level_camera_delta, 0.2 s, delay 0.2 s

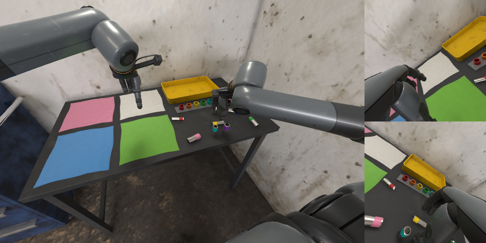R 150 365 458, 0 100 0, -13 0 99, 48, tips 17 15 124, 26 79 125, 6 79 125, -13 40 67. L -168 286 447, 0 100 0, 38 0 -92, 71, tips 17 13 122, 29 -105 124, 6 -44 75, -13 -40 67. Base. Camera 1310, 0 68 74, 100 0 0

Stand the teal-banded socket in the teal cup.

R498539497500501500501t500499500i500500500m500500500r500500499 L500500500500500500501t500500500i500500500m500500500r500501500 B500500500
